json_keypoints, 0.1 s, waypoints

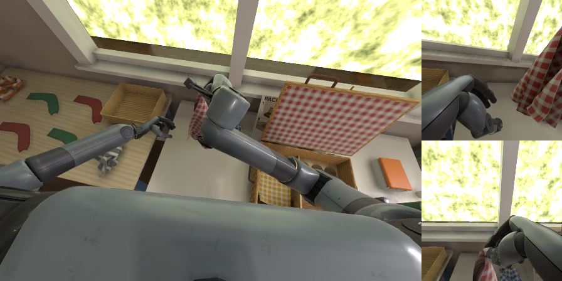R 489 63 1207, 31 52 -79, 91 -39 10, 0, tips 17 44 122, 24 54 125, 6 47 122, -14 42 56. L 465 232 967, -1 -72 -69, -100 1 1, 32, tips 17 -23 123, 26 -71 125, 6 -71 124, -13 -40 66. Base. Head 6 63. Camera 113 7 1602, 45 5 -89, 10 -99 0
{"right": {"points": [451.5, 0.3, 1302.3, 480.0, 66.7, 1206.0, 498.3, 58.8, 1208.0], "thumb": [17.3, 44.0, 121.7], "index": [24.1, 54.2, 125.1], "middle": [5.6, 47.2, 122.2], "ring": [-13.5, 42.5, 56.3]}, "left": {"points": [466.9, 318.7, 1050.2, 439.6, 232.7, 967.0, 491.2, 232.1, 966.7], "thumb": [17.0, -22.8, 123.5], "index": [25.7, -70.9, 124.8], "middle": [5.6, -70.7, 124.3], "ring": [-13.1, -39.9, 66.3]}, "base": [0.0, 0.0, 0.000], "head": [0.101, 1.098]}

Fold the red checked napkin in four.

{"right": {"points": [451.3, -0.3, 1302.3, 479.6, 65.7, 1205.7, 497.9, 57.9, 1207.7], "thumb": [21.3, 72.0, 106.5], "index": [22.1, 34.4, 116.1], "middle": [5.6, 36.8, 115.4], "ring": [-13.4, 42.6, 57.1]}, "left": {"points": [467.7, 316.6, 1050.2, 440.6, 230.9, 966.7, 492.0, 230.3, 966.5], "thumb": [17.2, -22.3, 123.4], "index": [25.7, -71.8, 124.7], "middle": [5.6, -71.1, 124.3], "ring": [-13.4, -39.9, 65.8]}, "head": [0.088, 1.095]}
